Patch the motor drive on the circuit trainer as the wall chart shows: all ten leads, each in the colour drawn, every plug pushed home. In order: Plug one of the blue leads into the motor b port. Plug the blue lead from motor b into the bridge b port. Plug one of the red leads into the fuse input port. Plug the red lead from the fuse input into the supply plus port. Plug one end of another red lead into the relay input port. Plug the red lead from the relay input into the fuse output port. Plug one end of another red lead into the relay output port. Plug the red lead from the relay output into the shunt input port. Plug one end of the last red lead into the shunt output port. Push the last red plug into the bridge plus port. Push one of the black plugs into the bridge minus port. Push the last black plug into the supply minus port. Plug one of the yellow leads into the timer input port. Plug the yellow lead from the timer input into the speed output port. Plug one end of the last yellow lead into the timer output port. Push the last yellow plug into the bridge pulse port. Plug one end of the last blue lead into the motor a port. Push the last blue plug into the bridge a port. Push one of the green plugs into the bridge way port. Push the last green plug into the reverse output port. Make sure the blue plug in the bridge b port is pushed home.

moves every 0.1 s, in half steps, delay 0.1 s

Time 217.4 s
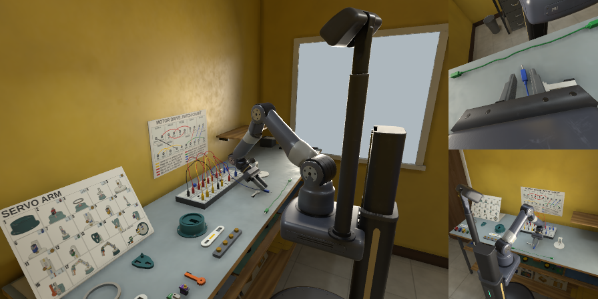C516 R553649566566561457446500416030e545545552

R509514494
R505510496
R503506499502502501470
R503504499
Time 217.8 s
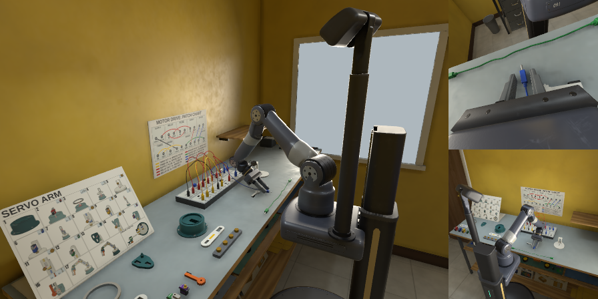C516 R554651565566561457446500416030e544546553

R503504499500500500500
hold
hold
R503504499
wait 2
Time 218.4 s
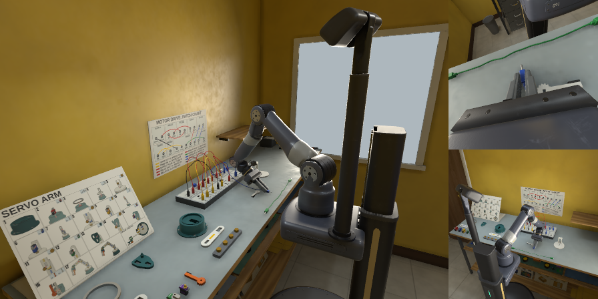C516 R554651565566561456445500416011e544546553

R502484501508498510500
R497462505513498520500
R486450510519496531500
R476452520523496538500
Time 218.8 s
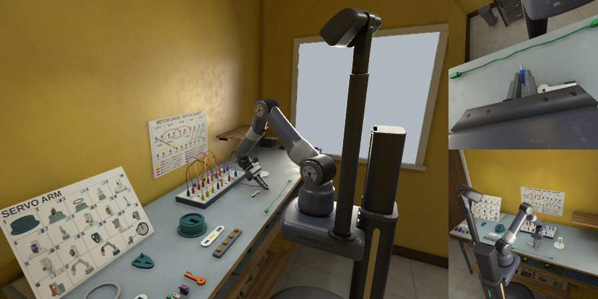C516 R553645566557573464447500415011e550536547

R462460530527496543500
R451472540528494546500
R443480545528494549500
R443484545528494549500
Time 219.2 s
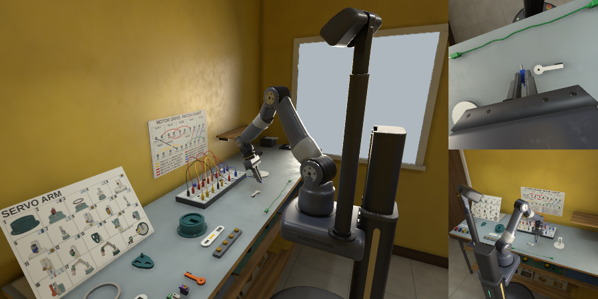C516 R542639574529594483450500413011e560523537

R445486543528494549500
R442486544527496550500
R440490543526494552500
R439494540526494552500
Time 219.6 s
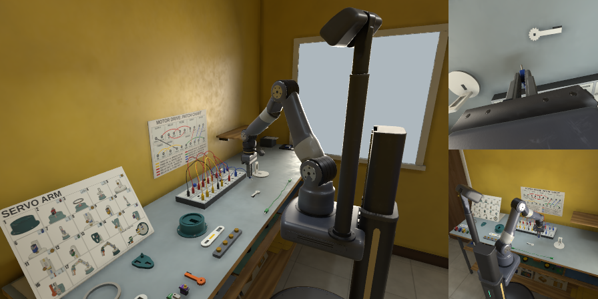C516 R529636584492600504454500411011e566518532

R441496538526494549500
R444498536522496547500
R455502531518496539500
R466504524514496530500
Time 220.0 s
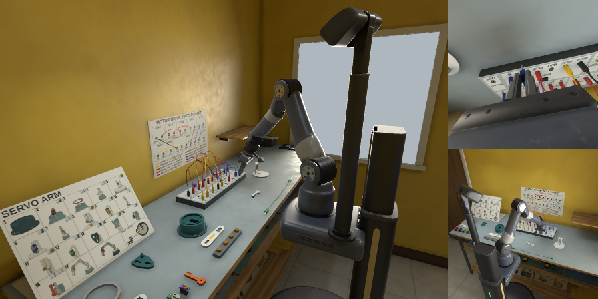C516 R517636592459589519457500410011e568519534

R472504518511498524500
R477504514509498520500
R480502513508498514500
R484502511505498510500
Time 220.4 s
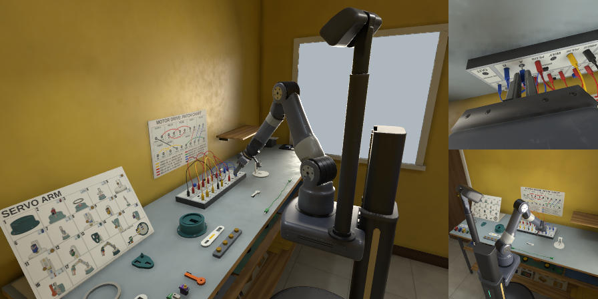C516 R512637595448582524458501409011e567520537

R491502506
R499500502501500503500
hold
hold
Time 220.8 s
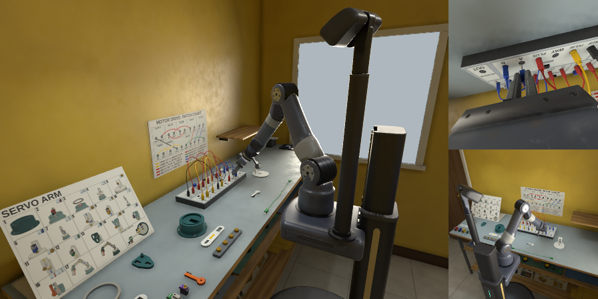C516 R511637597444579526459501409011e566522539

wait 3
R500500500
R498504499
R497508498
R496506500
R496504502
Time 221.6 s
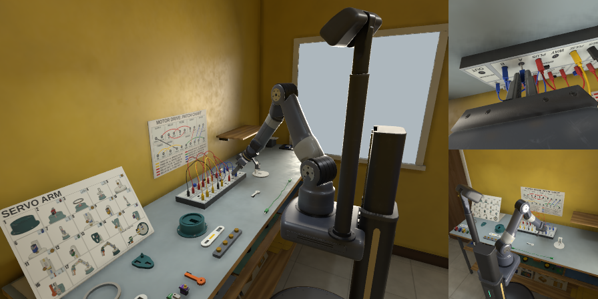C516 R510638596444579525459500409011e566522540

R499504502
R500504500
R500504500
R503506499
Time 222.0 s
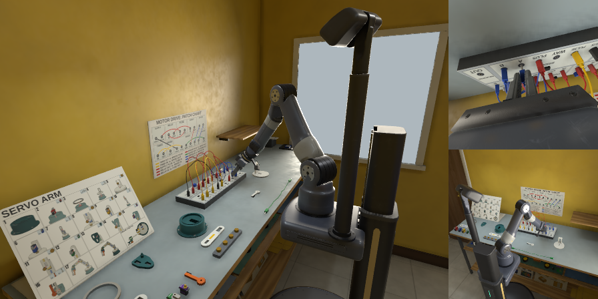C516 R509639597445579525459500409011e565523541

R503508499
R503512499
R503514499
R503516499
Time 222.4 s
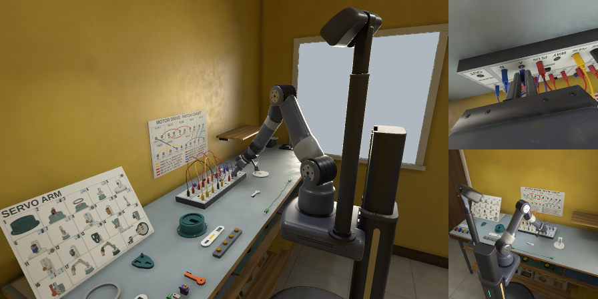C516 R510640597444579526459500409011e565524542

R503516499
R503518499
R503522499
R501524498
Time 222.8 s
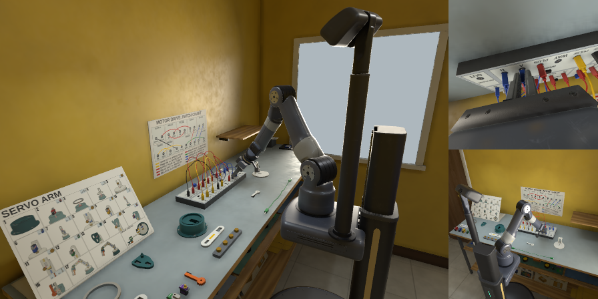C516 R510642597443578526459500409011e564525543

R503522499
R503528499
R500500500498500499500
R500500500498500496500
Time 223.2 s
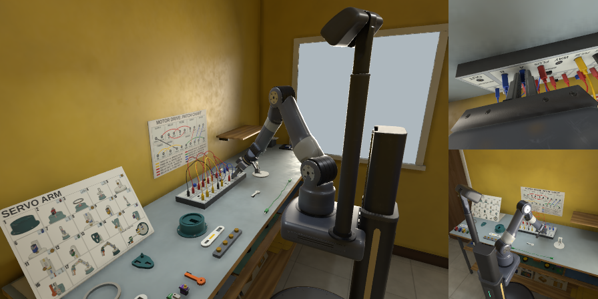C516 R510643597443578526459500409011e564526543

hold
hold
hold
hold
R503500499501502498510
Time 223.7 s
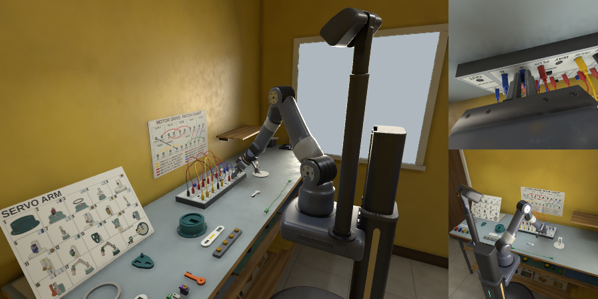C516 R510643597444579525459500409011e564525543

R503500499499502497506
hold
hold
R504496498500500500513
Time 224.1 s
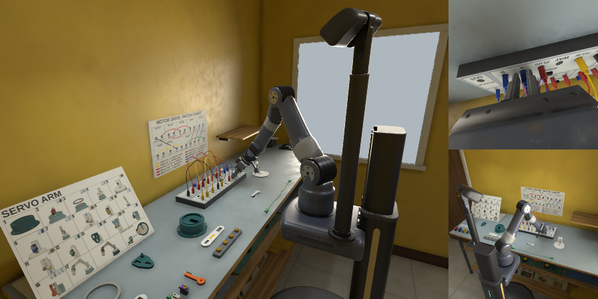C516 R510643597445579526458500409017e564525543

R517480492
R533460485
R548440476
R558428472
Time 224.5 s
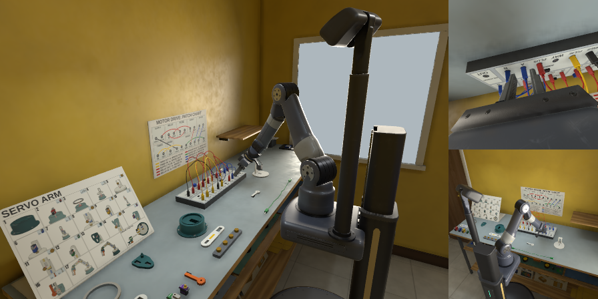C516 R516635594445579526458501409030e570519536

R558428472497506493500
R551436475493512489500
R539448480492516486500
R531458481491518485500
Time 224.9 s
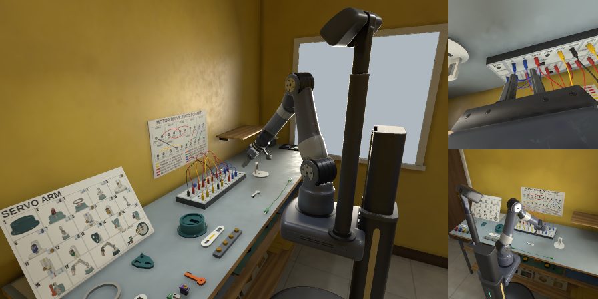C516 R527621588452584527451500413030e579510521

R526464481489520484500
R527470479487524480500
R529476469483528478500
R530484455480532476500
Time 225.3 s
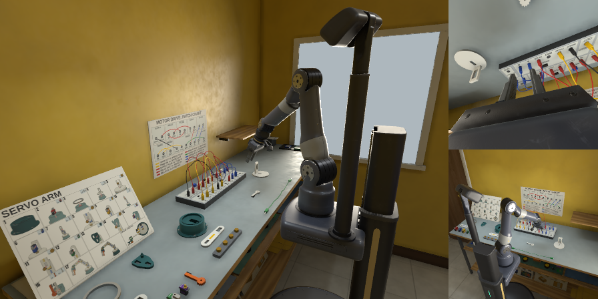C516 R533614583469592525437500423030e582507511

R530496441475538475500
R529506431471540475500
R525516426468542475500
R520526427464542478500
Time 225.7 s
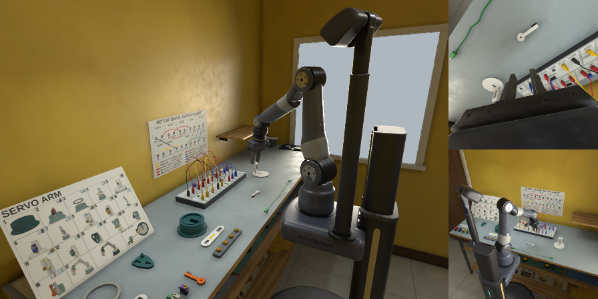C516 R539614571490599514419500441030e583507507

R516532425462542481500
R515532427462542485500
R515534427461542487500
R514534429459542491500
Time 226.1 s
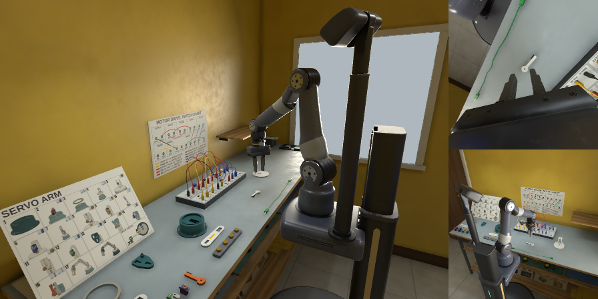C516 R543622553505598483403500474030e578508513

R514534426459542493500
R515532427459542498500
R515532427460542500500
R513532430460542503500
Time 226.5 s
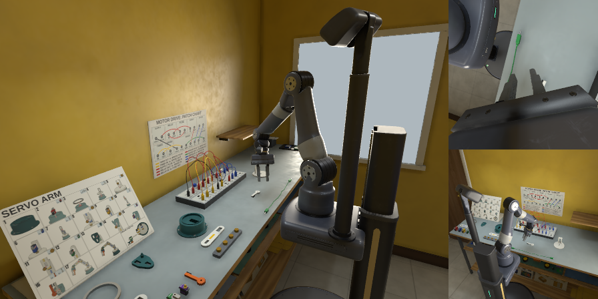C516 R546629536497588453400500507030e575511521

R510534431460540508500
R509536433460540510500
R507538440468536510500
R503538450473530509500
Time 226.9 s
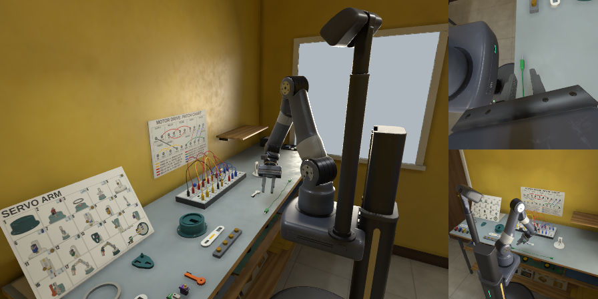C516 R548637522474571434407500536030e574517534

R499538464480524509500
R498532477487516506500
R499518487493508503500
R499506497499502502500
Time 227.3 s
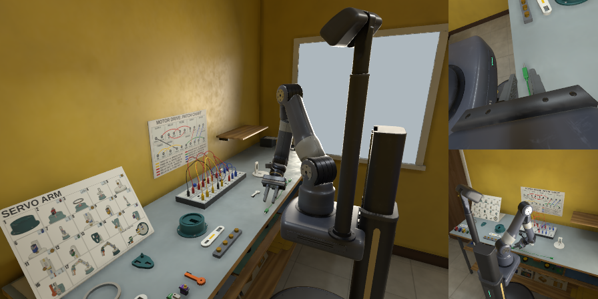C516 R547644516462562431412500548030e573524546

hold
R501498498
hold
hold
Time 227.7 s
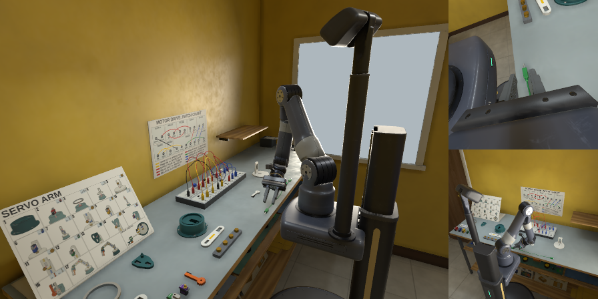C516 R547644516462562431412500548030e573524546

R500500500
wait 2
R495510492
R491522485500502500500
R490526482
R492524483500502500500
